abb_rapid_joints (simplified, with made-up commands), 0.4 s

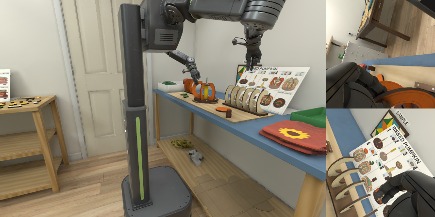R joints 53 65 -62 119 61 -57 23, 487 -212 1062, 0 0 -100, 86 52 0, 44, tips 13 11 104, 20 68 105, 5 68 106, -9 34 55, -18 33 50. L joints 67 62 -101 102 128 -43 -120, 414 175 945, 30 -29 -91, 53 84 -10, 0, tips 13 -32 104, 20 -44 105, 6 -45 105, -9 -36 47, -18 -35 43. Torso joints 858. Base. Camera -237 -845 1088, 33 90 -28, 94 -35 -1
T_ROB_R: MoveAbsJ [53.5,65.4,-62.3,119.3,61.0,-56.9,22.7], v10, fine, tool0;
T_ROB_R: g_MoveTo 44.2;
T_ROB_R: Set_thumb [12.6,11.0,104.4];
T_ROB_R: Set_index [20.1,67.7,105.3];
T_ROB_R: Set_middle [4.9,68.0,105.5];
T_ROB_R: Set_ring [-8.6,33.6,55.4];
T_ROB_R: Set_little [-18.3,32.5,50.5];
T_ROB_L: MoveAbsJ [66.6,61.6,-100.7,102.0,128.1,-42.7,-120.0], v10, fine, tool0;
T_ROB_L: g_MoveTo 0.0;
T_ROB_L: Set_thumb [12.6,-32.4,103.7];
T_ROB_L: Set_index [19.8,-44.5,105.4];
T_ROB_L: Set_middle [5.6,-44.6,105.4];
T_ROB_L: Set_ring [-8.8,-35.7,47.1];
T_ROB_L: Set_little [-18.2,-34.9,42.6];
Set_torso [858.3];
Set_base [0.0,0.0,0.0];

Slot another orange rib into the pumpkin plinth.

T_ROB_R: g_MoveTo 44.4;
T_ROB_R: Set_thumb [12.5,11.1,104.4];
T_ROB_R: Set_index [20.0,67.7,105.0];
T_ROB_R: Set_middle [4.9,67.9,105.5];
T_ROB_R: Set_ring [-8.7,34.4,54.7];
T_ROB_R: Set_little [-18.1,32.5,50.5];
T_ROB_L: MoveAbsJ [66.0,61.3,-100.6,101.5,128.1,-42.5,-120.5], v10, fine, tool0;
T_ROB_L: Set_thumb [18.5,-66.6,83.6];
T_ROB_L: Set_index [15.0,-25.2,95.3];
T_ROB_L: Set_middle [3.1,-25.8,92.6];
T_ROB_L: Set_ring [-8.9,-35.9,46.9];
T_ROB_L: Set_little [-17.9,-34.9,42.5];
Set_base [0.0,0.1,0.0];
